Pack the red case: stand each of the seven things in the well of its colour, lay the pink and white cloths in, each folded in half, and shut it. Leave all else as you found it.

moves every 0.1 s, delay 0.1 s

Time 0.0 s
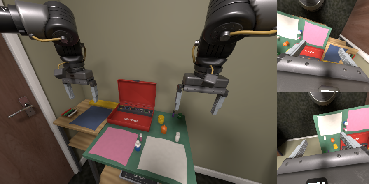C527 R550559325500600500402500522110e590491275 L441561348500600500402500522110e401492299

hold
L499499500
L495498500501499499500
L489496500501498499500
L480494499502497498500
L473491499503496497500e480500482
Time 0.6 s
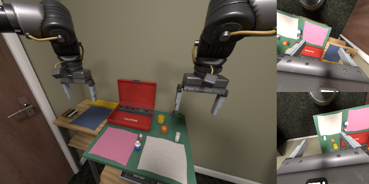C527 R550559325500600500402500522110e590491275 L438561348501600501402501521110e399493297

L466490498504494495500e474500476
L461490495504494494500e470503473
L456492493504493493500e465508471
L453495491504493491500e462513468
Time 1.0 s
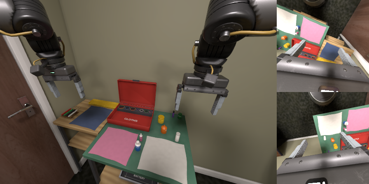C527 R550559325500600500402500522110e590491275 L425557347508600506401507513110e388493288

L451500489504493490500e459518466
L453505487504494489500e459524467
L457511486504496487500e459531468
L462518486503497486500e461537471
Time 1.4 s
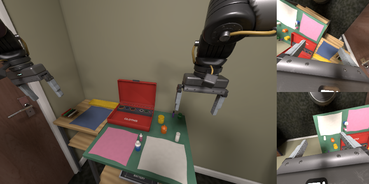C527 R550559325500600500402500522110e590491275 L405557343521597513402521505110e371501274

L469524488503498485500e464543475
L478528491503500485500e467547481
L487532493503503485500e472550488
L497534496503505485500e476553495
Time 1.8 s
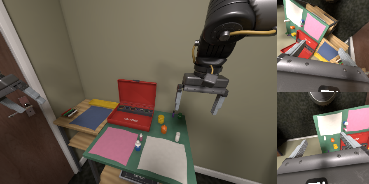C527 R550559325500600500402500522110e590491276 L391566338542589519409542504110e356519263

L507534500503507485500e481553501
L515532504503509486500
L522529506503510487500
L527525508503510488500e496543518
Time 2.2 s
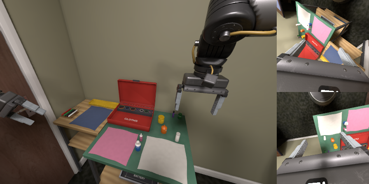C527 R550559325500600500402500522110e590491276 L393580337562576517422561515110e347541264

L531521508504511489500e500539521
L533516508504512491500e503532524
L532512507504511493500
L530509507503510494500
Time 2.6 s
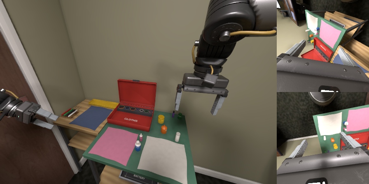C527 R550559325500600500402500522110e590491275 L405589341576564510436571530110e347557272

L527506506503509496500e507518522
L523504505503508497500e507511518
L518502503502506497500
L512501501501504498500
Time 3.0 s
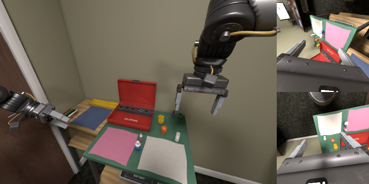C527 R550559325500600500402500522110e590491275 L417593343581559502446573542110e350565281

L506500500
hold
L500500500
hold
hold
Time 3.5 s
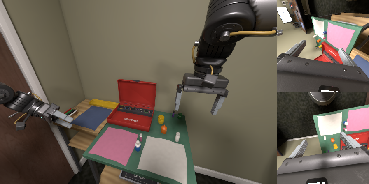C527 R550559325500600500402500522110e590491276 L420593344582557499449574544110e351566284

L501500500
L502500500500501500500
L506500501501502499500
L512501502502504498500
L518501503502506498500e506503513
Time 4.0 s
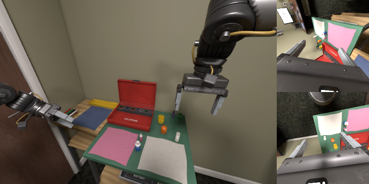C527 R550559325500600500402500522110e590491276 L422593344583556498451574546110e351567285

L523500503503508498500e508503518
L529499503504509498500e510504521
L534499503505511498500e514504525
L539497502506514498500e519502530
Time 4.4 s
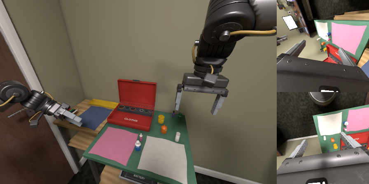C527 R550559325500600500402500522110e590491275 L433593346583554491459573555110e355568292

L543495501506515498500e521497532
L546493500507517500500e526490535
L548491498509518501500e529485536
L548489496510519502500e532480537
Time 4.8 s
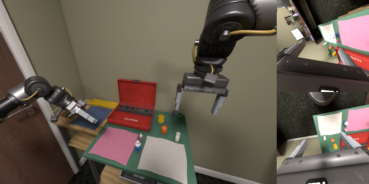C527 R550559325500600500403500522110e590491275 L451590346580555476475567570110e364567305

L547489493511520504500e534473536
L544489492512519506500e537466531
L540488491513519508500e538460527
L535488490514519509500e540453521
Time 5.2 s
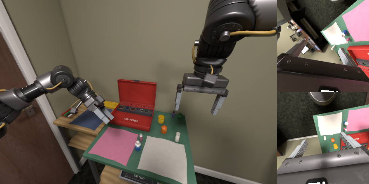C527 R550559325500600500402500522110e590491275 L470586343568565465493553584110e378556320

L530489491514518511500e541448515
L523489493515516512500e541446508
L517489495515514513500e538445500
L511489497515513514500e538444494
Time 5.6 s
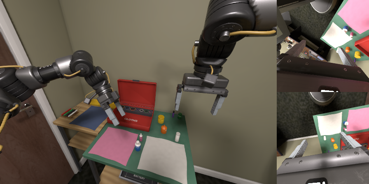C527 R550559325500600500402500522110e590491275 L482582340546582466509534594110e395535327

L505489500514511515500e536447488
L500487503514509514500e533449483
L496486504514507514500e529454480
L494486505513505513500e526459478
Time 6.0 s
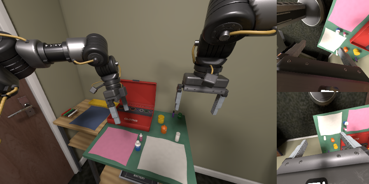C527 R550559325500600500403500522110e589491275 L483577340524595479518517597110e410513322

L492486506511504512500e524464477
L491486506510503510500e520470478
L492487505509502509500e516476480
L493489504507501507500e513481483
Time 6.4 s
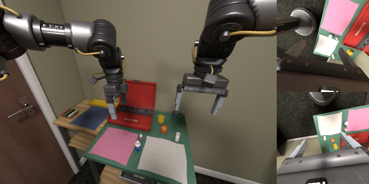C527 R550559325500600500402500522110e590491276 L480571343507600494522505598110e420497313

L494491503505500505500e510486487
L496494502503500503500e506492492
hold
hold
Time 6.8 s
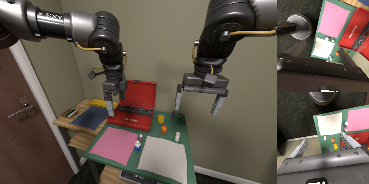C527 R550559325500600500402500522110e590491276 L478568344500600500522500598110e425491308

R495506502502488499460e498498498
R489513505504475498460e496498500 L500500500
R484518507506465498460e497501503
R481521508507459498460e498504506
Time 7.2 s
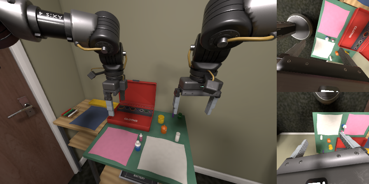C527 R547563327501600504400501499099e589491275 L478568344500600500522500598110e425491308

R480523508508456497465e497505507
R480524509508455496500e496505508
R480524509507456496500e494505508
R480524508507456495500
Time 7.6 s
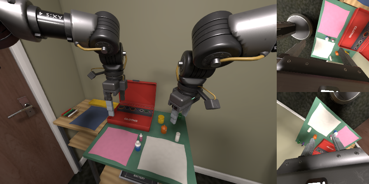C527 R539573330500599516421510439057e587493278 L478568344500600500522500598110e425491308

R479524508508456493500
R480525509508457492500
R480525509509457491500
R480526508509457490500e484506509
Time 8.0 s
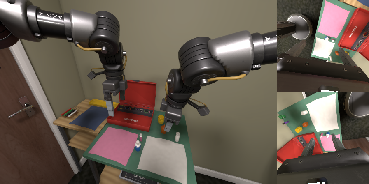C527 R530584334497597526474524406057e583496283 L478568344500600500522500598110e425491308

R480526508509458489500e481505509
R480526508510458488500e480508511
R479527508510458487500e479510512
R479529509510458486500e477512513
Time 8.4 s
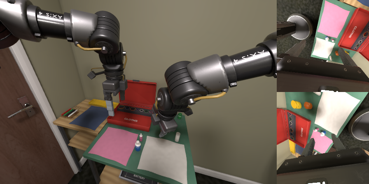C527 R522595338494593536538536415057e575499287 L478568344500600500522500598110e425491308

R479529509510459484500
R479530508511460483500
R478531509511460482500
R479532509511461482500e483532522
